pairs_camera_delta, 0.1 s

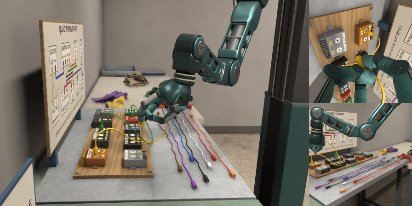R -25 47 875, -69 61 37, -58 -79 22, 10, tips 0 14 130, 11 6 151, -11 7 151. Base. Camera 1310, 3 -97 -24

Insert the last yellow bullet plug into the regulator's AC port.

position x=-22 y=+20 z=+31 rotation rx=+8.2 ry=-4.8 rz=+1.5 grip=-10 thumb thumb_x=+0 thumb_y=+0 thumb_z=+0 index index_x=-16 index_y=-9 index_z=-11 middle middle_x=+17 middle_y=-9 middle_z=-11 | base forward=+0 left=+0 turn_left=+0.0
